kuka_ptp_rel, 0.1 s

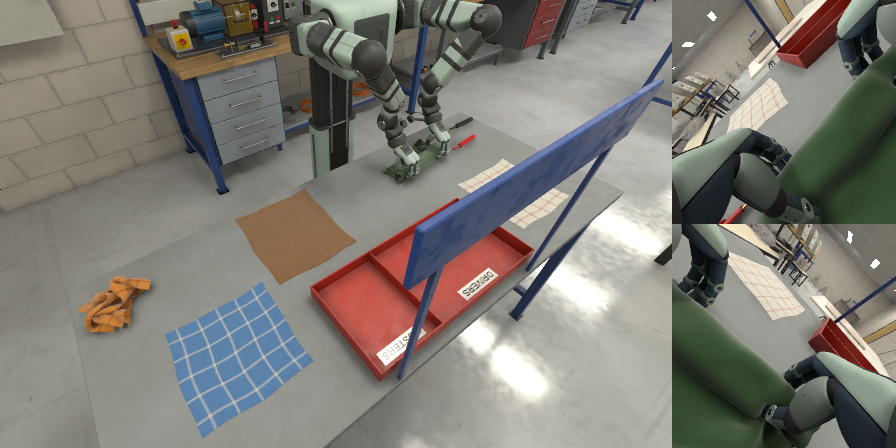R joints 97 3 41 115 40 49 7, 408 -24 22, -1 10 -99, 99 13 0, 17, tips 12 20 104, 17 50 105, 3 49 106, -11 43 103. L joints 100 10 31 126 44 58 25, 384 129 23, 1 -12 -99, -99 -13 0, 49, tips 13 6 104, 18 -56 106, 4 -55 105, -10 -52 102. Torso joints 838. Base. Camera 1059 -794 770, -57 39 -72, 58 82 -1

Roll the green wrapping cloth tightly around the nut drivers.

R: GRIP(1.8)
L: GRIP(33.6)
L: SET_thumb({thumb_x -0.4, thumb_y 2.0, thumb_z -0.3})
